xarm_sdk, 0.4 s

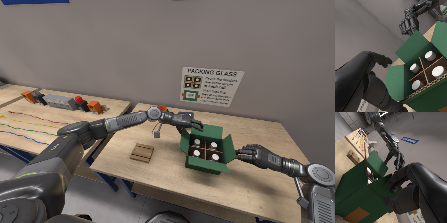R 402 -240 164, 39 59 -71, 0 77 64, 12, tips 15 33 124, 24 61 125, 6 59 125, -10 40 66, -22 39 60. L 483 -11 193, 24 -52 -82, -2 84 -54, 96, tips 15 12 123, 24 -104 125, 7 -103 126, -10 -40 67, -21 -39 60. Base. Head 13 40. Camera 75 20 657, 74 18 -64, 23 -97 0
right.set_servo_cartesian([402.1, -239.9, 164.3, 138.0, 17.3, 165.0])
right.set_gripper_position(102)
right.move_thumb(15.3, 33.3, 123.9)
right.move_index(24.0, 60.5, 125.4)
right.move_middle(6.1, 59.1, 124.9)
right.move_ring(-9.7, 40.2, 66.0)
right.move_little(-21.6, 39.4, 59.7)
left.set_servo_cartesian([483.3, -11.4, 192.9, -146.8, 11.1, -171.6])
left.set_gripper_position(850)
left.move_thumb(14.9, 11.9, 122.8)
left.move_index(23.9, -103.6, 125.1)
left.move_middle(6.7, -103.4, 125.6)
left.move_ring(-9.9, -40.0, 66.6)
left.move_little(-20.9, -39.4, 60.0)
base.move(0.0, 0.0, 0.0)
head.move(13.4, 39.9)

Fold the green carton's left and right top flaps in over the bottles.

right.set_servo_cartesian([402.0, -173.9, 165.5, 147.0, 21.4, 164.9])
right.set_gripper_position(116)
right.move_thumb(15.3, 33.0, 124.0)
right.move_middle(6.1, 62.0, 125.8)
right.move_little(-21.4, 39.4, 59.8)
left.set_servo_cartesian([482.7, -75.5, 203.8, -157.9, 6.7, -176.9])
left.set_gripper_position(769)
left.move_thumb(15.2, 8.8, 123.7)
left.move_index(23.8, -104.1, 125.1)
left.move_middle(6.7, -103.2, 125.6)
left.move_ring(-9.9, -40.1, 66.8)
left.move_little(-20.7, -39.5, 60.1)
head.move(13.3, 39.9)
